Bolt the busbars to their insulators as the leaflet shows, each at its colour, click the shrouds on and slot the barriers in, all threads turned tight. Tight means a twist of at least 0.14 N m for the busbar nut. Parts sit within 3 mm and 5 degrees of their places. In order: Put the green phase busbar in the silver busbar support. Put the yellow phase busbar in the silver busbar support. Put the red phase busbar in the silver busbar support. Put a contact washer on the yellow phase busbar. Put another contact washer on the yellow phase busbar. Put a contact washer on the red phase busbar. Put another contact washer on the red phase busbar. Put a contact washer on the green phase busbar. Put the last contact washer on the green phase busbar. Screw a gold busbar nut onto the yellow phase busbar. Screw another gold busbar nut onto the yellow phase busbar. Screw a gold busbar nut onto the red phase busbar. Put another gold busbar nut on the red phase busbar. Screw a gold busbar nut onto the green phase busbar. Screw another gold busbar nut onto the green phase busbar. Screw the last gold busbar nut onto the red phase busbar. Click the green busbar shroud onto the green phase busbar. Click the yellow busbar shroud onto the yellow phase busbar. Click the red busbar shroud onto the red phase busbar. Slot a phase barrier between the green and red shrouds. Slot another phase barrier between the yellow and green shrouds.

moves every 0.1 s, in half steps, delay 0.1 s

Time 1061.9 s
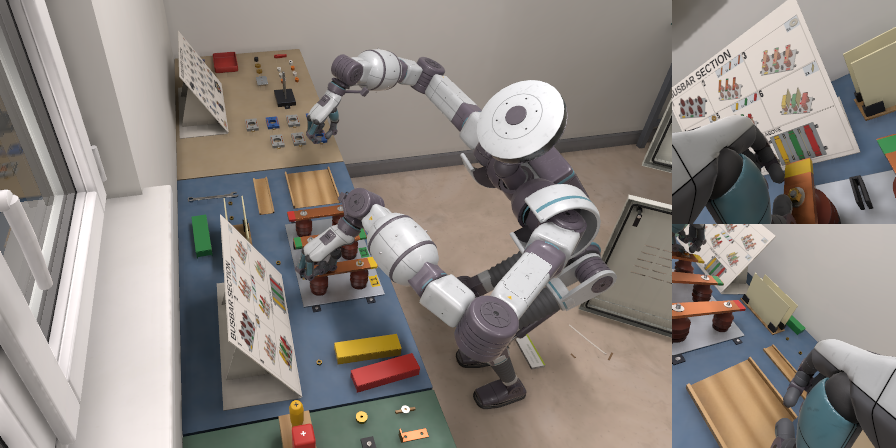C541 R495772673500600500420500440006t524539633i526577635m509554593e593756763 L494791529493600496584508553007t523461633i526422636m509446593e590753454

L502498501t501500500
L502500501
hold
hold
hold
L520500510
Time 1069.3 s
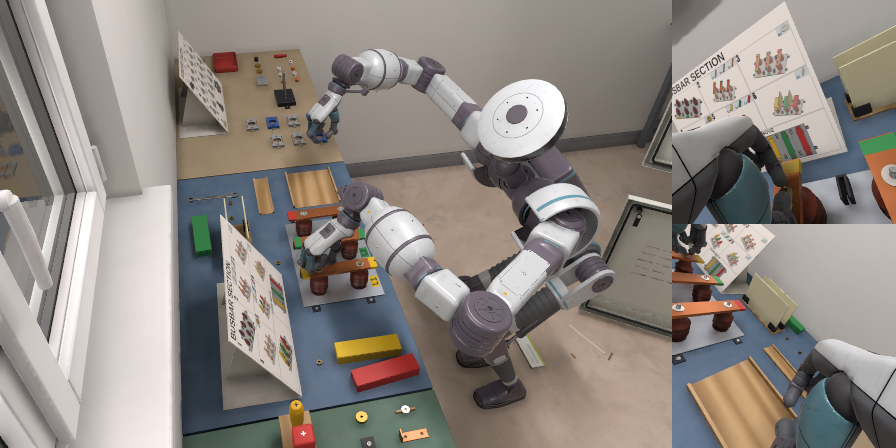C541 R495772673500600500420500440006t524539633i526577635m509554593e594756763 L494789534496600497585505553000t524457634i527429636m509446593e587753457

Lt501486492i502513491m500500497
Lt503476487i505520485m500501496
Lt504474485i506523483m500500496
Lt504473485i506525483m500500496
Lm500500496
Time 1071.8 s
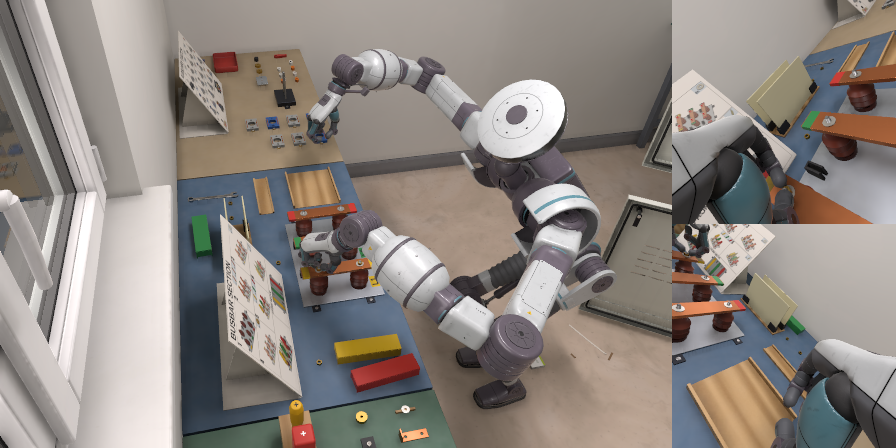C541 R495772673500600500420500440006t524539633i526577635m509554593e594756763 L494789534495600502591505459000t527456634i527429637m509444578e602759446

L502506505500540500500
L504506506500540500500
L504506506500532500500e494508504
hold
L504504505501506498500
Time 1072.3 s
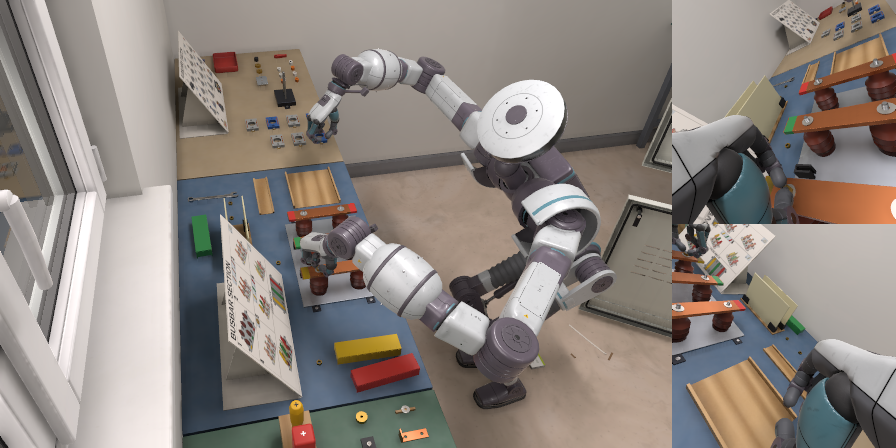C541 R495772673500600500420500440006t524539633i526577635m509554593e594756763 L493789534496600503574505433000t527456634i527429637m509444578e601762446

hold
L504504505500502500500t500476485i506526480
L504504505500510500500
L504504506500522500500
L504504506500532500500
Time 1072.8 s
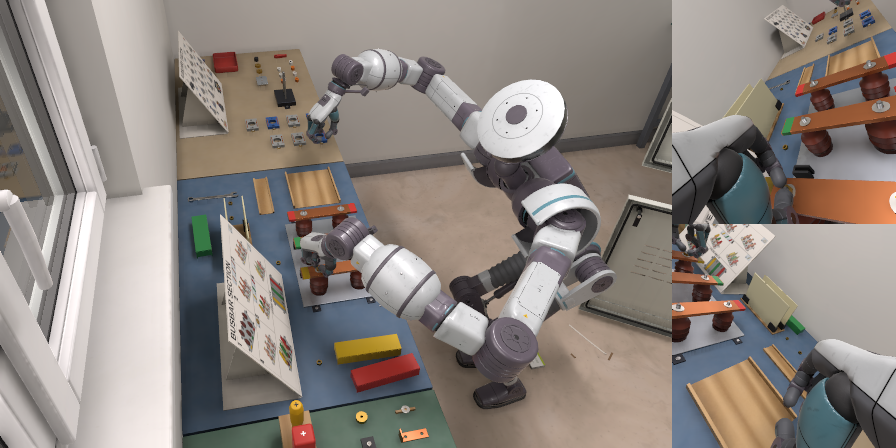C541 R495772673500600500420500440006t524539633i526577635m509554593e594756763 L493789534496600504570505429000t527456634i527429637m509444578e601763446

L504504506500536500500
L504504505500538500500
L504504505500538500500e480506512
L504504505498538499500
L504504505498538499500
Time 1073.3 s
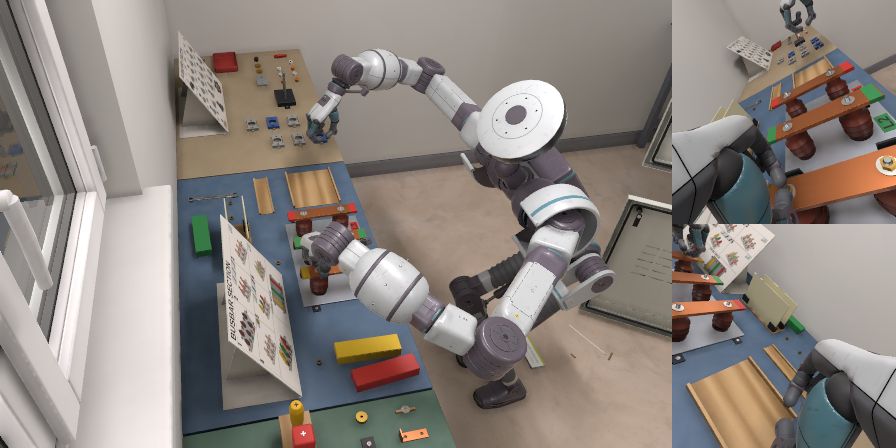C541 R495772673500600500420500440006t524539633i526577635m509554593e594756763 L493789534497600505545506411000t527455634i527429637m509444578e596766449

L501500498500494500500
hold
L503498499
hold
hold
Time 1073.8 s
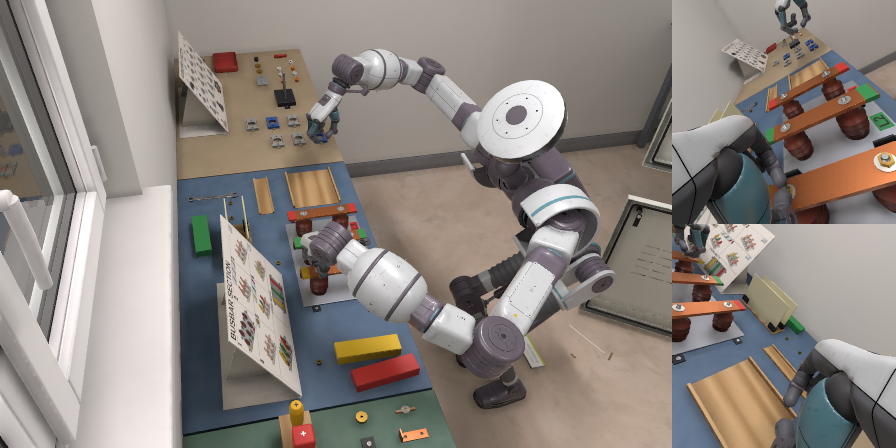C541 R495772673500600500420500440006t524539633i526577635m509554593e594756763 L493789534497600505545505411000t526456634i527429637m509444578e595766450

L503502499
L501502498500502500500
L500502500500512500500
L500504500500520500500t500476486
L500502500500524500500e486502511
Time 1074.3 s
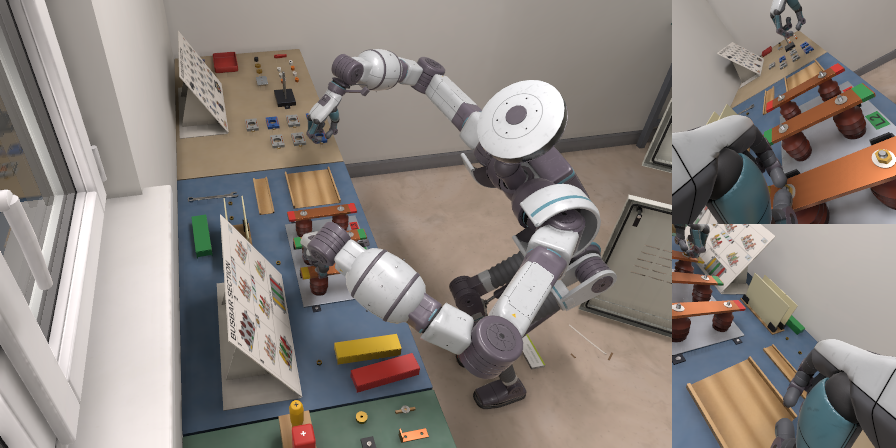C541 R495772673500600500420500440006t524539633i526577635m509554593e594756763 L493789534497600505539505408000t526455634i527429637m509444578e594766450

L502502501500526500500
L502502501500518500500
hold
hold
L501500498500500500500
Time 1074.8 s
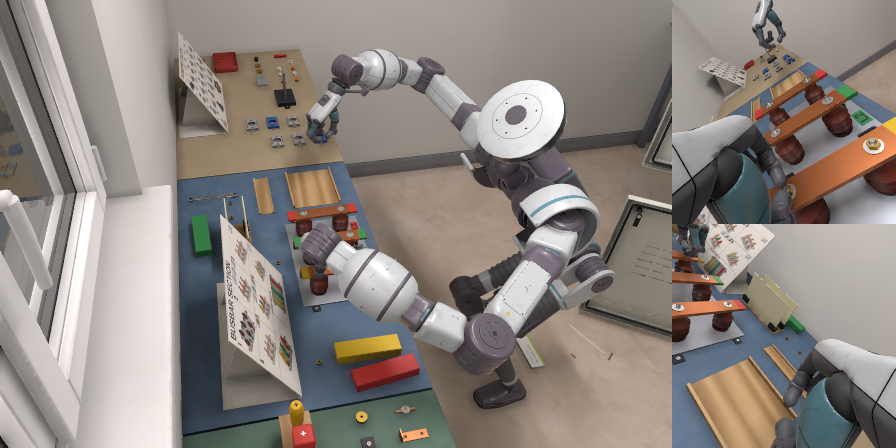C541 R495772673500600500420500440006t524539633i526577635m509554593e594756763 L493789534498600505527506404000t525456634i527429637m509444578e591767453

hold
hold
hold
L500500500500500500500
hold
hold
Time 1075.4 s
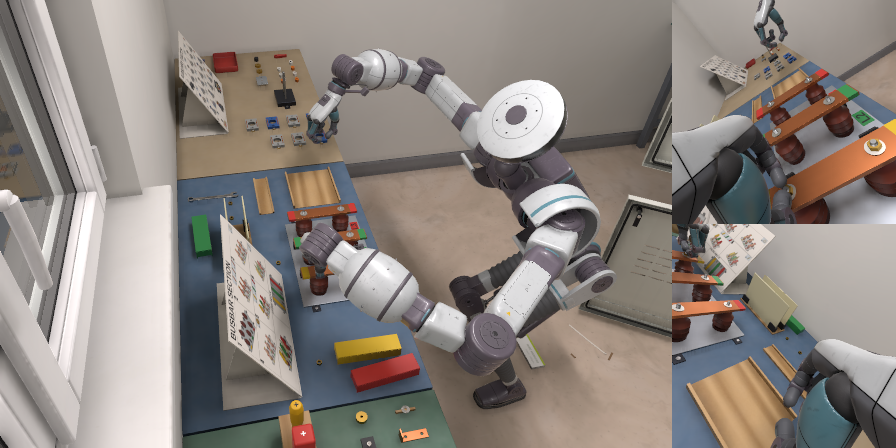C541 R495772673500600500420500440006t524539633i526577635m509554593e594756763 L493789534498600505529506404000t524456634i527429637m509444578e591767453

hold
L500500500500500500500
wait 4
Lt500486493i503516490
Lt500499499i500502499
Lt500501500i498500500
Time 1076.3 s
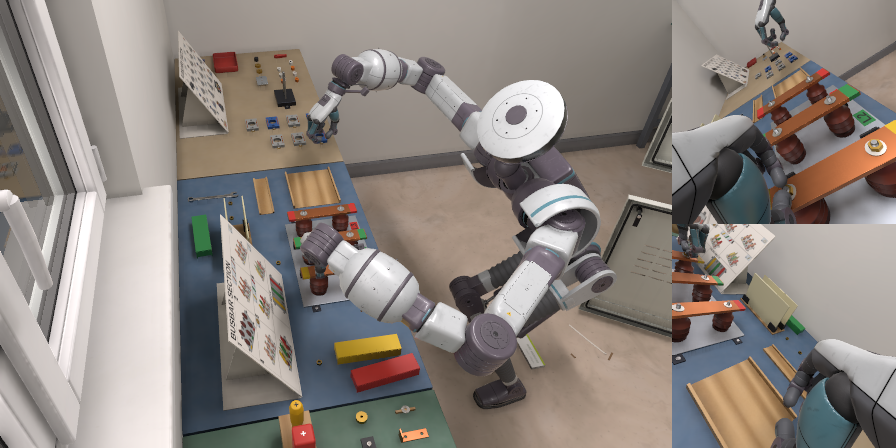C541 R495772673500600500420500440006t524539633i526577635m509554593e594756763 L492789534498600505529506405000t524456634i530429637m509444578e591767453

Li495499500
Lt501501500i499498500
Lt500502500i499498500
Lt500505500i499495499m500501504
Li499495499m500502508
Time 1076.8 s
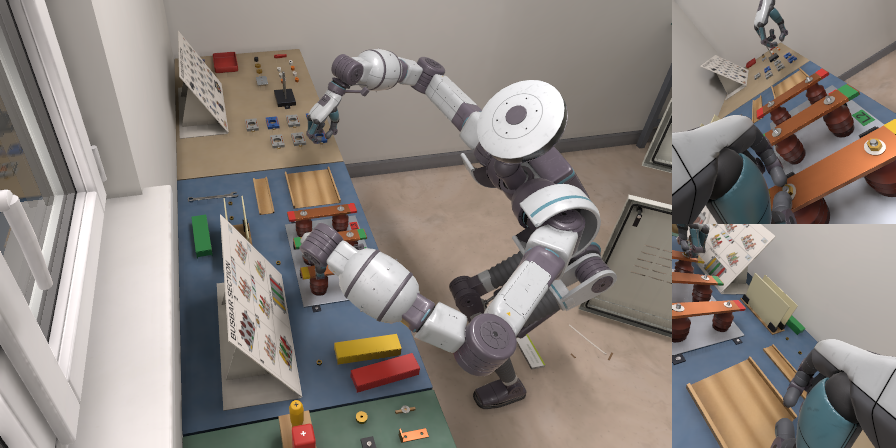C541 R495772673500600500420500440006t524539633i526577635m509554593e594756763 L493789534498600505529506404002t524458634i527427637m509444579e591767453

Lt500502499i499497499m500502509
Lm500500508
R493504496 L500498500m500499506
R477510488500502500500 L503492499500504500500
R453516478499504502500 L503480499
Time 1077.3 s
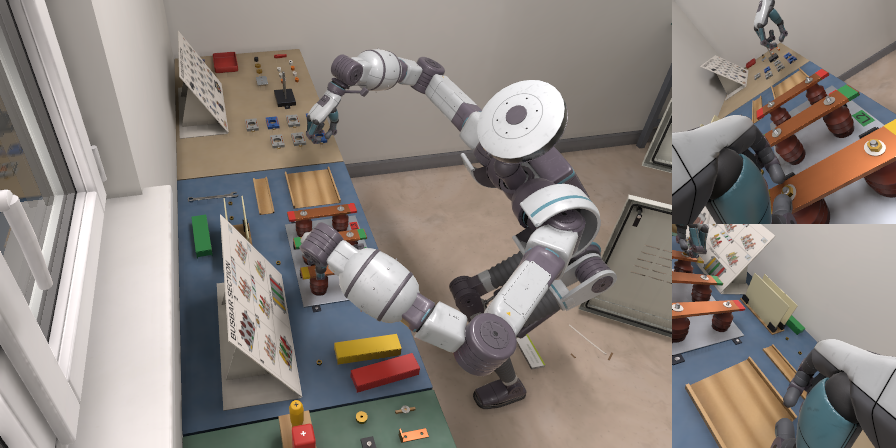C541 R494773673500600500420500440006t524539633i526577635m509554593e593756763 L493789534498600505528506404006t524461633i526423636m509446591e591767453

R430524466499506502500 L500468500500502500500m500500501
R416530459499508502500 L501466489500498500500
R408532455498510504500e433482459 L506476467500494500500
R407532454500510504500 L514486442498486499500e539490473
R408528452500508504500 L522488419499480497500e551488466
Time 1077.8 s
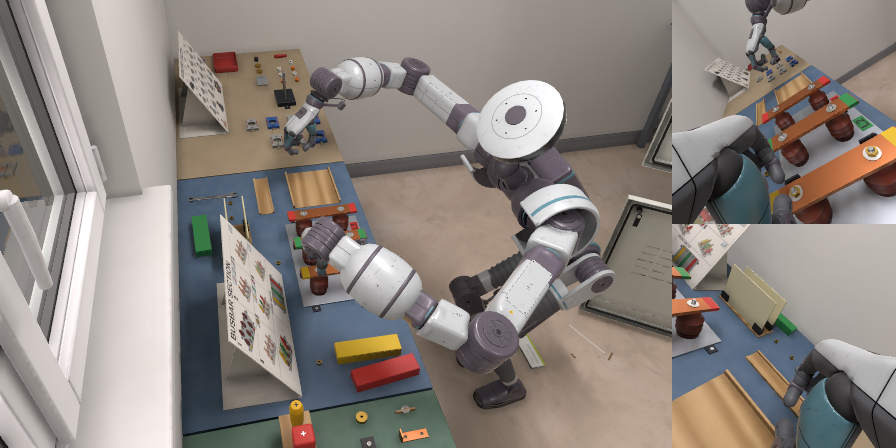C541 R473780663499600499416499446006t524539633i526577635m509554593e578753755 L494782530498600505530505405006t524461633i526423636m509446592e592764452

R409530453500508504500 L523484406499476497500e566490460
R407532454499510506500 L523486404498476499500e561492464
R406534456497510505500 L523486404498476499500e562494467
R406532456497510505500 L522484405498476499500e560492470
R407532454500510504500 L524486405498476499500e559494472
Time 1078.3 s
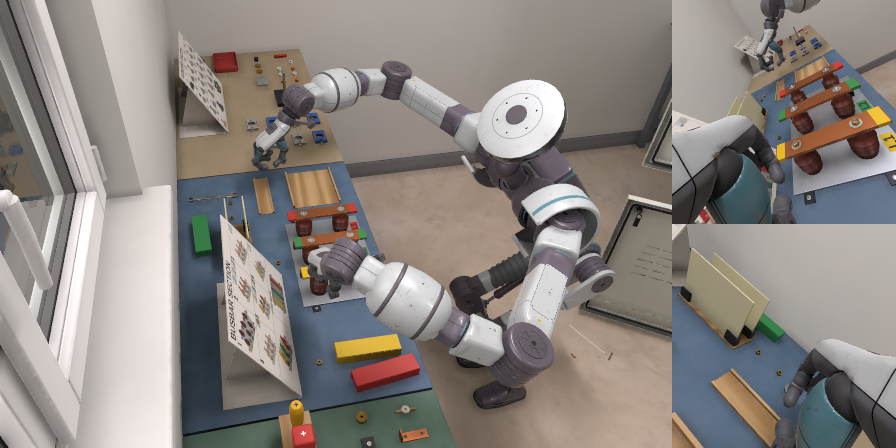C541 R448788650497600498412496453006t524539633i526577635m509554593e560750741 L500778504498600503550504414006t524461633i526423636m509446592e608762442

R407530454500510504500 L524486405498474499500e560492475
R407532454499510506500e437512430 L523486404499474497500e556492479
R408530455499508506500 L523484404498476499500e548492482
R420530463500508504500 L523488406496476498500e544496484
R439520471500506504500 L522486410496476498500e540494487
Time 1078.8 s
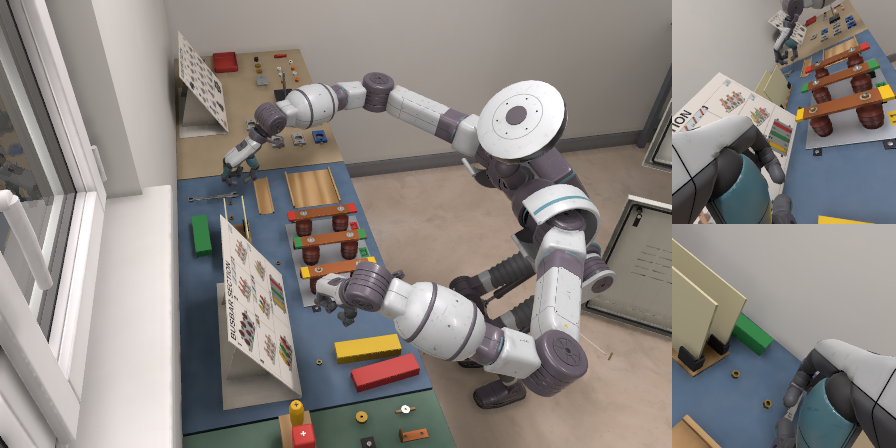C541 R423797638495600497409494460006t524539633i526577635m509554593e543752721 L506774478499600502569502428006t524461633i526423636m509446592e623760436

R462510483500504504500 L520486422498480499500e537490490
R483506494 L516490443498486499500e526496493
L508492466498492499500
L503498486
L500500496
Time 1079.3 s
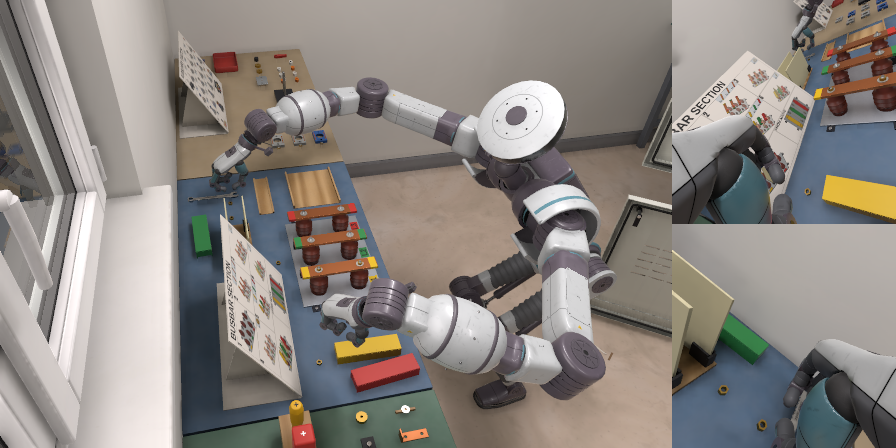C541 R416799634493600497408493462006t524539633i526577635m509554593e537753713 L510772462500600500579500438006t524461633i526423636m509446592e632759433

hold
hold
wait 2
R499508497500494500500
R499518493500488500500
R498532490500482500500
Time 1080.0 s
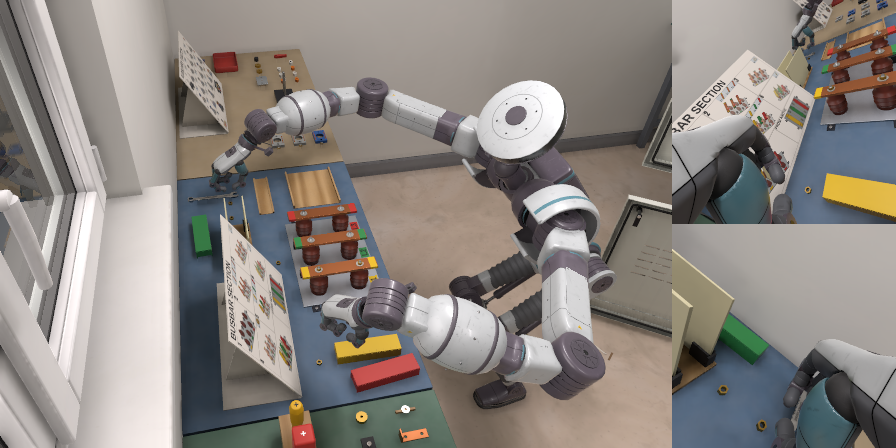C541 R416799634493600497408492461006t524539633i526577635m509554593e537754713 L510772462500600500579500438006t524461633i526423636m509446592e632759433

R497542489500478500500
R496546491498478499500
R497542492498484499500
R499534497500492500500e499512497
R501522498
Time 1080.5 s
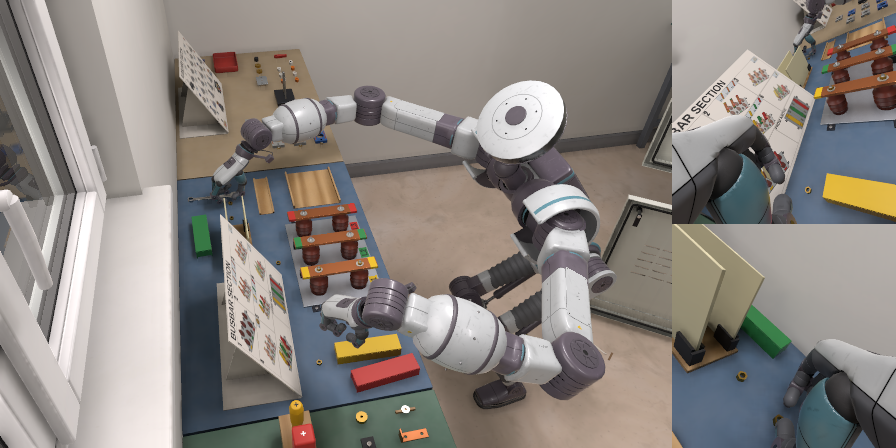C541 R415810631494600496417492445006t524539633i526577635m509554593e535761711 L510772462500600500579500438006t524461633i526423636m509446592e632759433

R500508500
R500506500
R500506500t500499500
hold
hold
hold
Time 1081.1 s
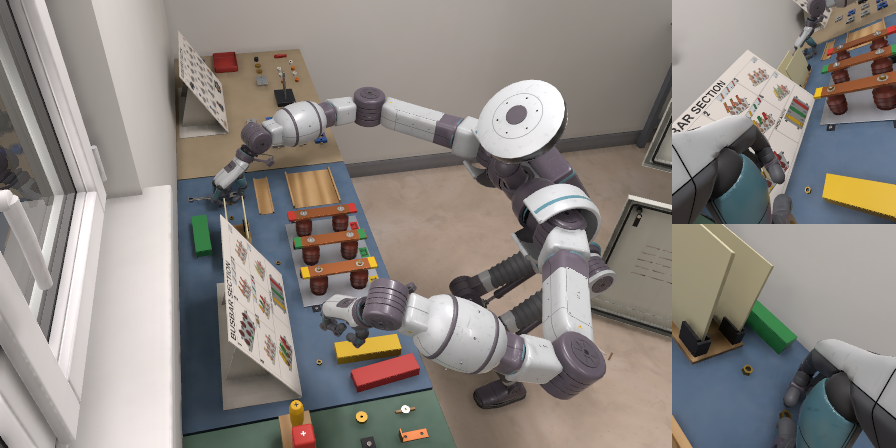C541 R415812631494600496417492444006t524539632i526577635m509554593e535761711 L510772462500600500579500438006t524461633i526423636m509446592e632759433

R500500500t500502501i501496500
R500496500t500504501i501495500
Ri501495500
Rt500504500i500495500
R500498500t500503500i500495500
Rt500500499i500499499
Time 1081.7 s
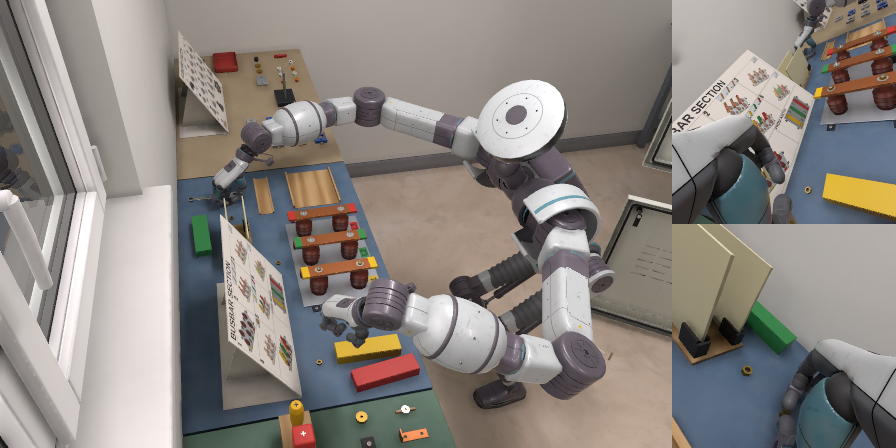C541 R415812631494600496417492444000t524543634i527571636m509554593e535761711 L510772462500600500579500438006t524461633i526423636m509446592e632759433

Rt501502498i501498498m500500498
Ri501497498m500499496
Rt501505498i501495498
R500496500t500506498m500500496
R500492500i500494498m500500496
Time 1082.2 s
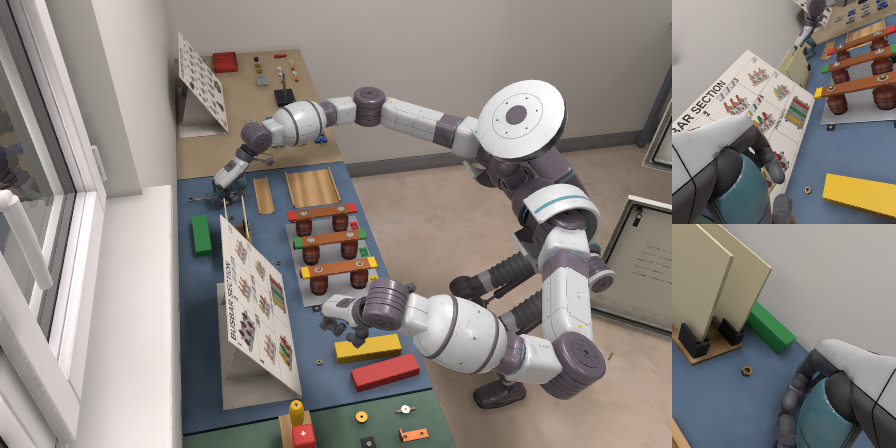C541 R415812631494600496417492444000t524543633i527571635m509553589e535761711 L510772462500600500579500438006t524461633i526423636m509446592e632759433

R500482500t501507497i501494497m500500496
R504474497t501508497i501493497m500500496
R519464489i501492496m500500496
R538456479
R557444468t501509496m500501497e517466524
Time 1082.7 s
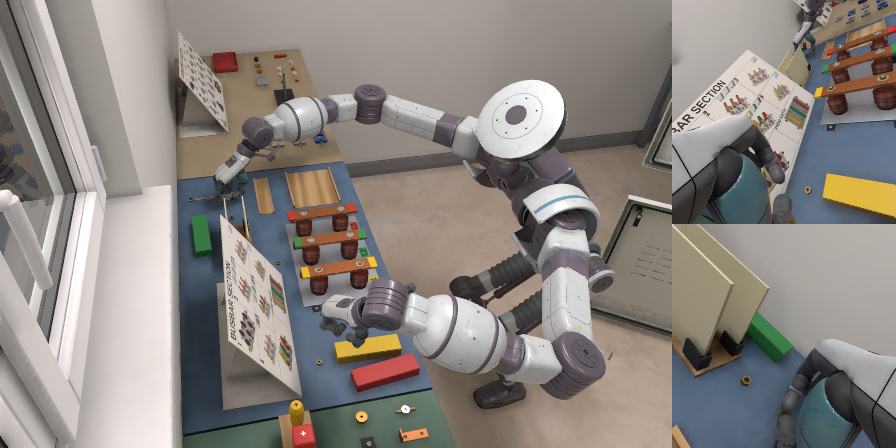C541 R418805630493600496417492444000t524543634i527571636m509554582e536759712 L510772462500600500579500438006t524461633i526423636m509446592e632759433

R569432461e518462525
R574426457498502499500e519460523
R576428458i502492496m500501498
R577432456
R580440454
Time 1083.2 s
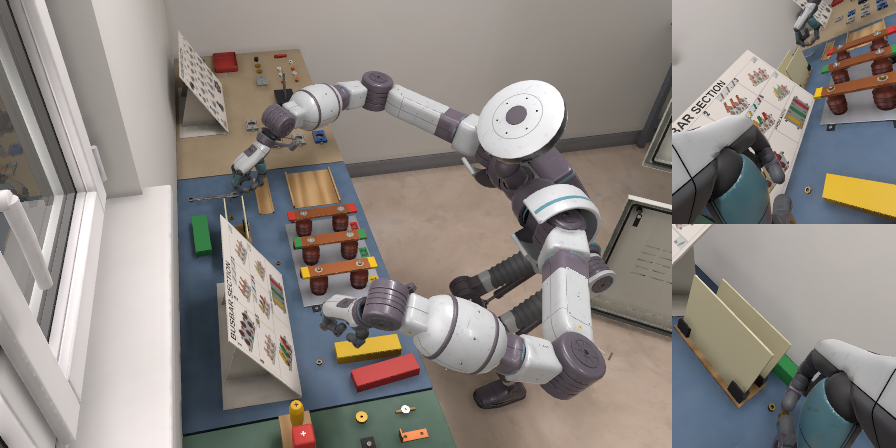C541 R437786619493600495417491445000t524543634i527571636m509555579e541749718 L510772462500600500579500438006t524461633i526423636m509446592e632759433

R586456450e513468509
R593474447501502498500
R595494446
R595510446
R595520447499500497500e502496501
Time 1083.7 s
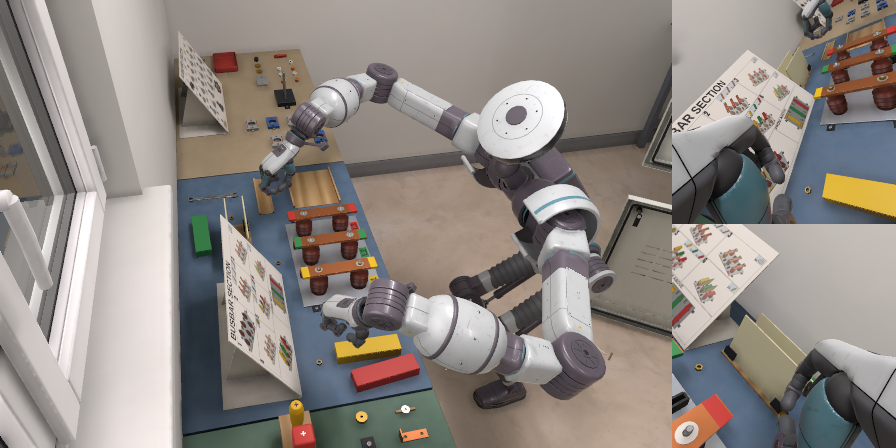C541 R462779605492600496416492446000t524543634i528571636m509556579e544743721 L510772462500600500579500438006t524461633i526423636m509446592e632759433

R588524451e499496497
R567520462e499494497
R544516475
R523510487
R510506494
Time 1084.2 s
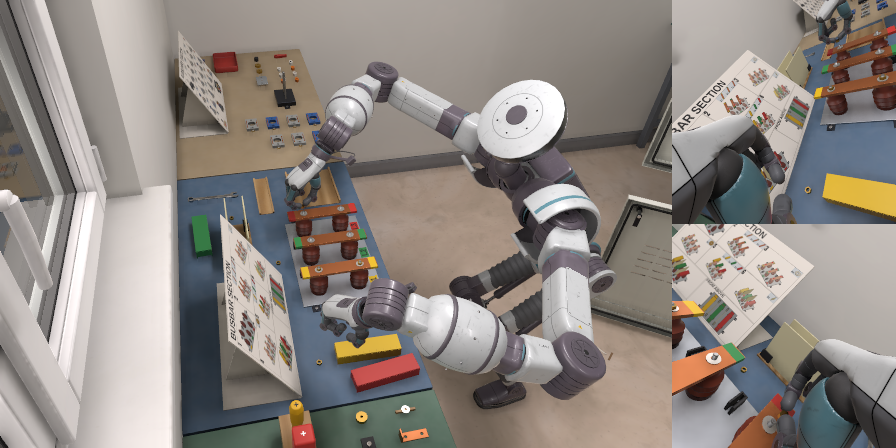C541 R480784595493600496416492447000t524543634i528571636m509556579e544742721 L510772462500600500579500438006t524461633i526423636m509446592e632759433

R501502498
hold
hold
hold
R498506499
R498510499
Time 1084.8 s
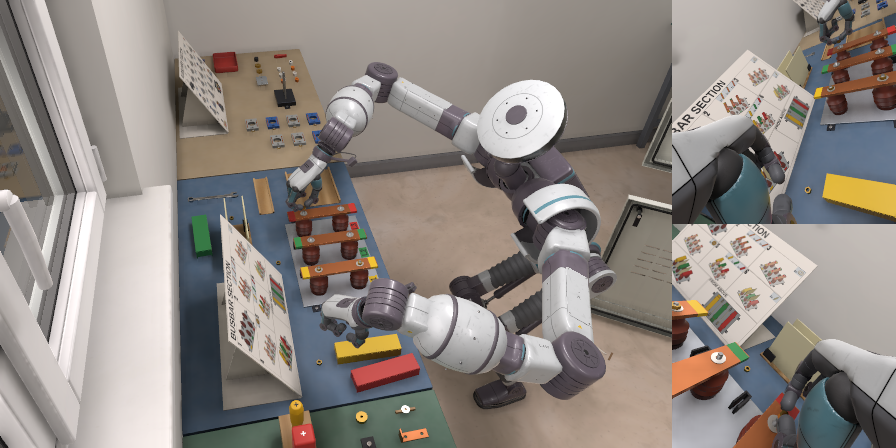C541 R481784595493600496416492447000t524543634i528571636m509556579e544742721 L510772462500600500579500438006t524461633i526423636m509446592e632759433

R498514499
R498512499
R497512501
R499512502
hold
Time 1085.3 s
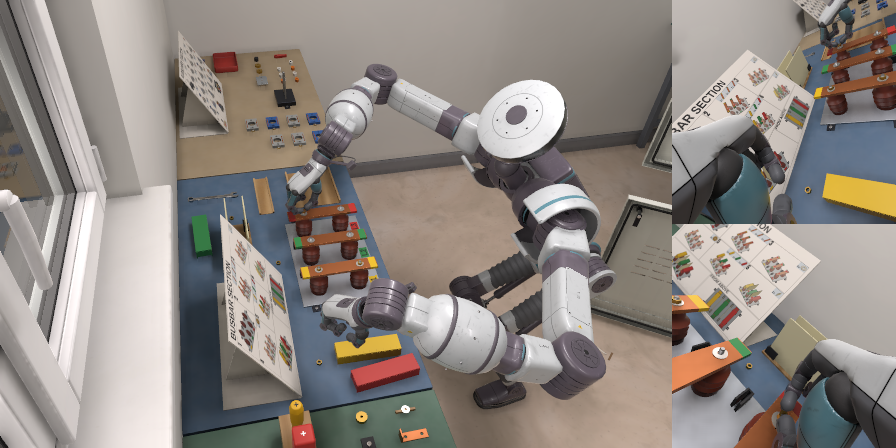C541 R480788595494600496416492447000t524543634i528570636m509556579e544744721 L510772462500600500579500438006t524461633i526423636m509446592e632759433

R498506499
hold
hold
R498502499
hold
hold
hold
R500500500
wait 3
Rt501506497i500494497
Rt500502499i500498499
Rt500499500i500501500
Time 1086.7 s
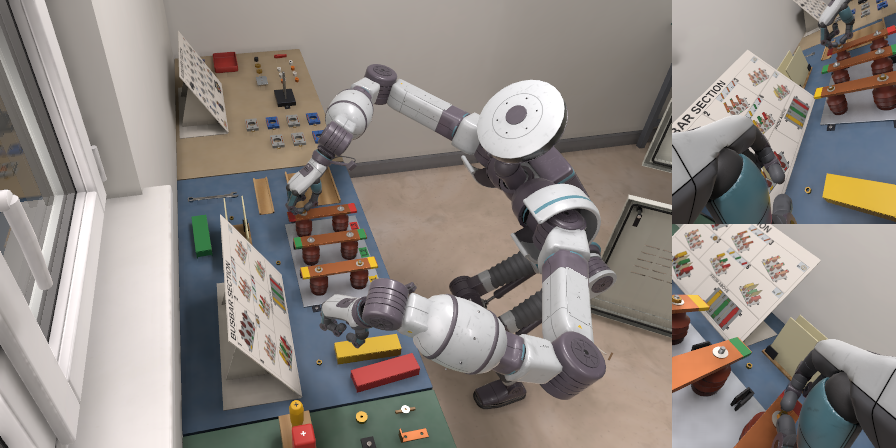C541 R480788595494600496416492447000t524543634i528570636m509556579e544744721 L510772462500600500579500438006t524461633i526423636m509446592e632759433

hold
Rt500498500i500502500
Rt500497500i499505500m500499505
Rt500495500i499507500m500498509
Rt500497499i499505499m500498509
Rm499500508
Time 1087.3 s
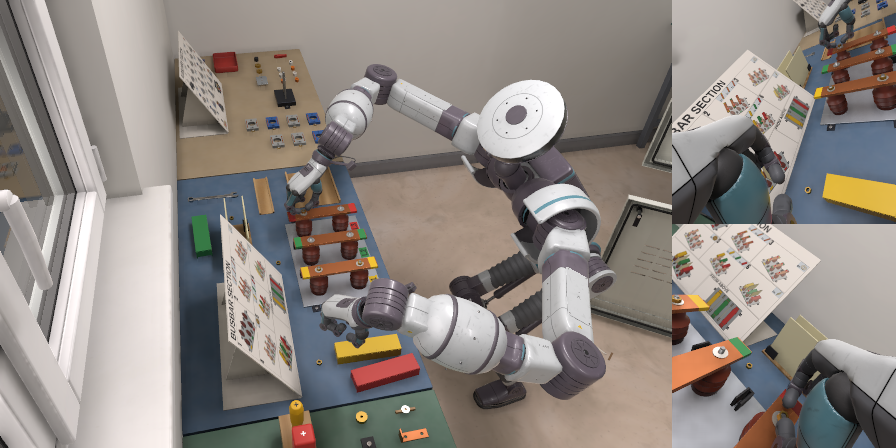C541 R480788595494600496416492447006t524539634i527577636m509554586e544744721 L510772462500600500579500438006t524461633i526423636m509446592e632759433

hold
R502502496m500501503
R506506488
R515510480m500500501
R521508490m500500501
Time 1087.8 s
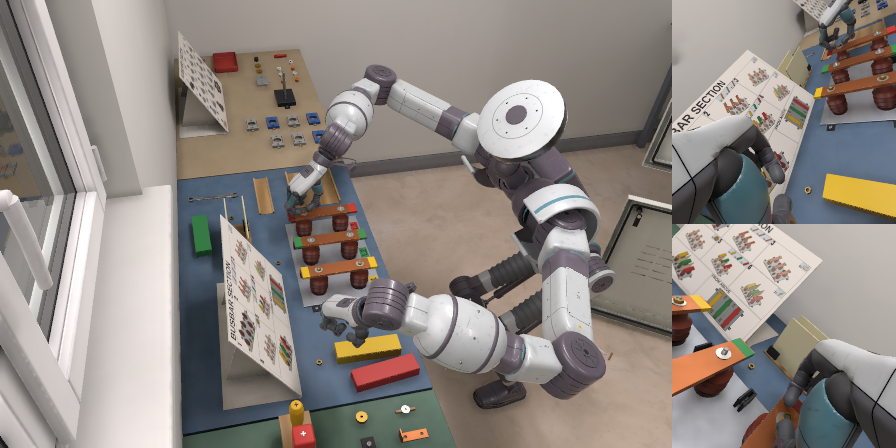C541 R481788593494600496416492447007t524538633i526578635m509554592e543744720 L510772462500600500579500438006t524461633i526423636m509446592e632759433

R517504506
R497500532
R474500543
R458500525500502500500e505500507
R463502494i500497499
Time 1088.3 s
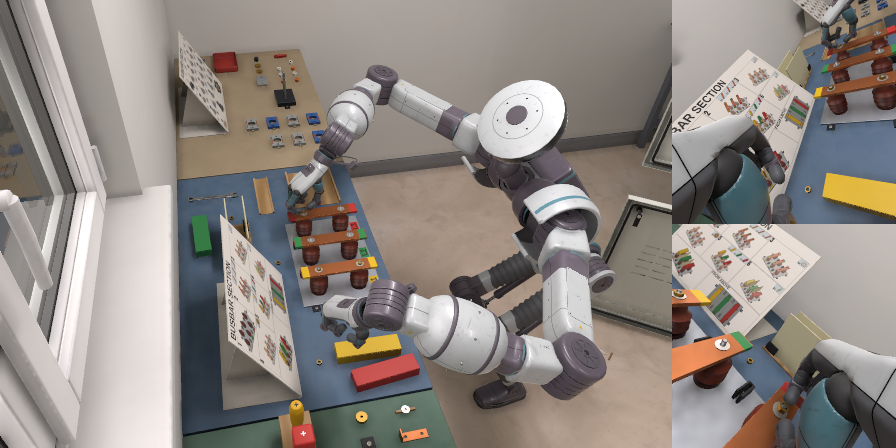C541 R480789598493600496416492447008t524538633i526579635m509554593e545746723 L510772461500600500579500438006t524461633i526423636m509446592e632759433

R491500461i500499500
R522502453
R541498476t502502500
R539500502t505504499e513494518
R508500533t502502500
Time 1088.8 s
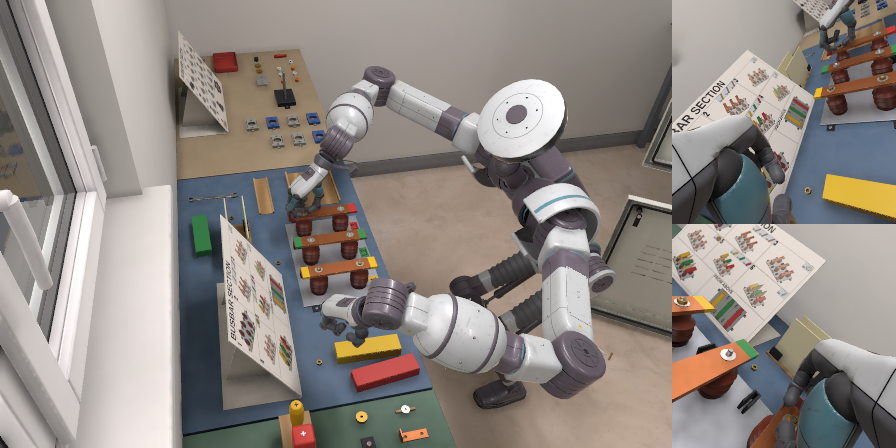C541 R483789592493600496416492447008t523538633i526578635m509554593e542745719 L510772462500600500579500438006t524461633i526423636m509446592e632758434

R477500544
R458500525
R463502494
R492502462e479492467
R522500453e484486474
